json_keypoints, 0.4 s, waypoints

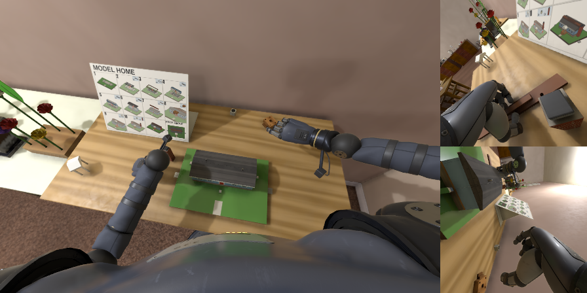R 467 -281 953, 73 5 -68, 17 95 26, 46, tips 14 5 124, 15 88 126, 6 43 74, -10 40 66, -21 39 60. L 426 251 803, 0 0 -100, -37 -93 0, 12, tips 17 -27 106, 17 -66 107, 6 -43 75, -10 -40 66, -21 -39 60. Base. Camera 117 -9 1478, 51 -6 -86, -12 -99 0
{"right": {"points": [378.8, -287.0, 1033.7, 461.3, -311.7, 944.0, 472.5, -249.4, 961.0], "thumb": [14.5, 5.1, 124.3], "index": [15.1, 88.3, 125.6], "middle": [6.2, 43.0, 73.6], "ring": [-9.8, 40.2, 66.0], "little": [-21.4, 38.8, 59.8]}, "left": {"points": [425.8, 250.6, 923.4, 420.0, 235.7, 803.3, 432.0, 265.6, 803.4], "thumb": [17.4, -27.5, 106.3], "index": [17.4, -65.8, 107.5], "middle": [6.2, -43.4, 74.5], "ring": [-10.0, -40.1, 66.4], "little": [-20.8, -39.2, 59.5]}, "base": [0.0, 0.0, 0.000]}

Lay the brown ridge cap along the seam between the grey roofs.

{"right": {"points": [379.7, -287.5, 1033.9, 462.2, -312.2, 944.1, 473.4, -249.8, 961.2], "thumb": [14.6, 5.5, 124.4], "index": [15.2, 87.6, 125.6], "middle": [6.2, 43.1, 73.4], "ring": [-9.9, 40.4, 65.6], "little": [-21.2, 38.8, 59.9]}, "left": {"points": [425.2, 250.8, 922.9, 420.2, 238.1, 802.9, 430.5, 263.7, 802.9], "thumb": [17.4, -30.8, 106.4], "index": [17.7, -60.8, 107.4], "middle": [6.1, -43.3, 74.1], "ring": [-9.8, -39.5, 65.2], "little": [-21.7, -39.1, 59.4]}}
